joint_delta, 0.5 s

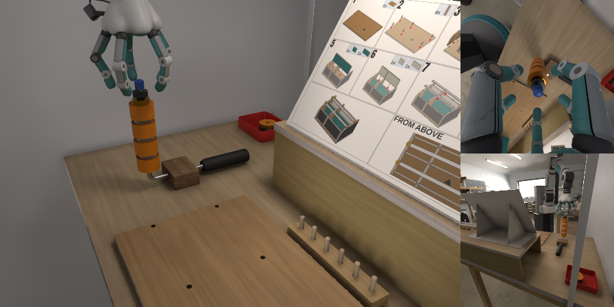R joints 13 19 104 0 57 53, 562 -114 242, 0 0 -100, 41 -91 0, 84, tips 0 -50 147, 48 -15 146, 29 41 146, -29 41 146, -48 -15 146. Torso joints 672. Base. Camera -80 -498 455, 85 27 -45, 30 -96 0

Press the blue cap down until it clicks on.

R500409545500546500461t500524494i471509492m483476492r517475492l529510492 B500500500
